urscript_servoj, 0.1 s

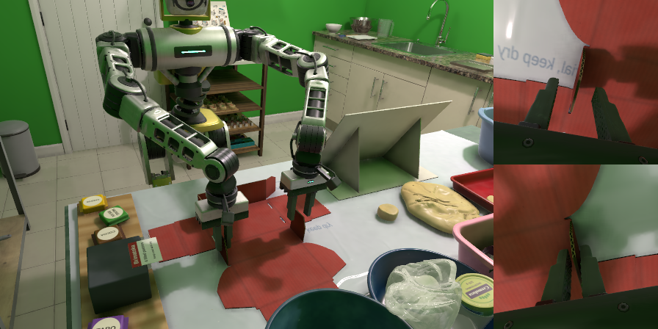R joints 82 7 -108 44 -83 69 -143, 580 -85 41, 3 1 -100, 1 -100 -1, 12. L joints 87 15 -111 53 -78 70 -143, 572 128 67, 0 -3 -100, 1 -100 3, 40. Torso joints 415. Base. Camera 1172 -316 606, -79 38 -48, 42 91 3
servoj([1.4267, 0.1176, -1.8793, 0.7691, -1.4420, 1.2090, -2.4930]) # right
rq_move(227) # right
servoj([1.5171, 0.2650, -1.9370, 0.9312, -1.3565, 1.2192, -2.4954]) # left
rq_move(163) # left
set_torso([0.415])
set_base([0.000, 0.000, 0.0000])

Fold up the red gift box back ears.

servoj([1.4212, 0.1073, -1.8853, 0.7515, -1.4488, 1.2084, -2.4962]) # right
servoj([1.5235, 0.2610, -1.9496, 0.9355, -1.3703, 1.2280, -2.4821]) # left
set_base([0.000, 0.000, -0.0002])
